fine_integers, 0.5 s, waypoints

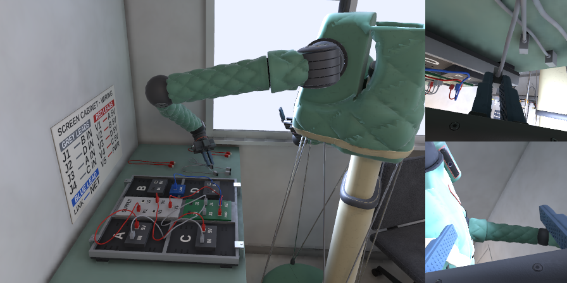R 244 -190 1178, 20 47 86, 98 -15 -14, 110. L 544 103 937, -63 43 -65, -56 -83 0, 11. Base. Camera -108 1272 1664, 44 -80 -41, -88 -48 1
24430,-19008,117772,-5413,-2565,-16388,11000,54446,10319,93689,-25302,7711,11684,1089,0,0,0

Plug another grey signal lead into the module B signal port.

24434,-18987,117795,-5417,-2576,-16388,11000,51948,10112,113989,-26493,8132,9693,0,-6,2,3
